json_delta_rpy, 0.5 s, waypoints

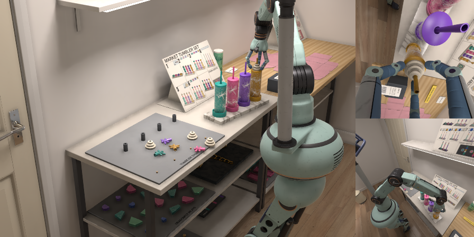R 379 -437 213, 4 1 -100, 97 -22 4, 49, tips 0 -32 146, 28 16 147, -28 16 146. Base. Camera -672 1695 1057, 53 -72 -44, -81 -59 0

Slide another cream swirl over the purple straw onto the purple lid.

{"arm": {"position": {"x": 0.0, "y": 0.0, "z": 60.0}, "thumb": {"thumb_x": 0.0, "thumb_y": -0.9, "thumb_z": 0.0}, "index": {"index_x": 0.1, "index_y": 0.1, "index_z": -0.1}, "middle": {"middle_x": -0.4, "middle_y": 0.6, "middle_z": 0.0}}, "base": {"forward": 0.0, "left": -0.3, "turn_left": 0.0}}
